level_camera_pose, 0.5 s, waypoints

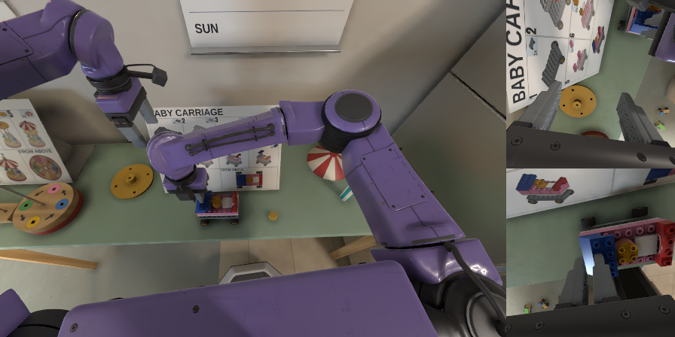R -164 492 227, 0 100 0, 100 0 2, 13. L -273 334 338, 0 100 0, 2 0 -100, 76. Base. Camera 616, 0 83 55, 100 0 0
R459623307500600500600500502013 L432584335500600500502500400076 B500500500

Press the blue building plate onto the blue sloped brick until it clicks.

R460617307500600500600500503020
